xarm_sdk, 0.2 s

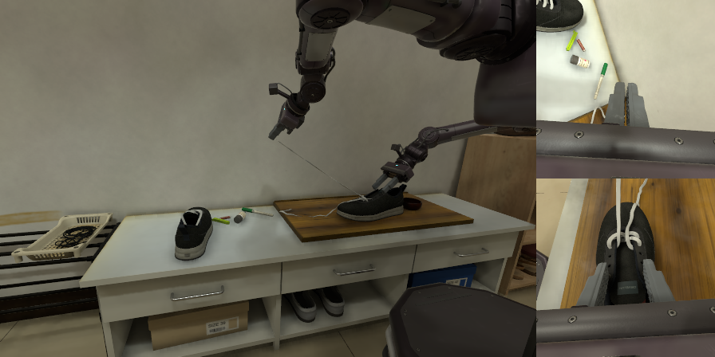R 489 31 529, -8 77 -64, 99 10 0, 41. L 481 476 738, 66 33 -67, 75 -37 56, 2. Base. Camera -331 704 808, 94 -25 -25, -25 -97 2
right.set_servo_cartesian([488.8, 30.8, 529.4, 179.9, -50.5, 95.9])
right.set_gripper_position(315)
left.set_servo_cartesian([481.0, 476.5, 738.0, 140.3, -29.4, 86.0])
left.set_gripper_position(19)
base.move(0.0, 0.0, 0.0)

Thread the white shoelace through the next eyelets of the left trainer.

right.set_servo_cartesian([489.3, 28.7, 527.0, 179.8, -50.1, 95.9])
right.set_gripper_position(309)
left.set_servo_cartesian([482.0, 489.3, 745.9, 140.3, -29.4, 86.0])
left.set_gripper_position(38)
base.move(0.1, 0.0, 0.0)
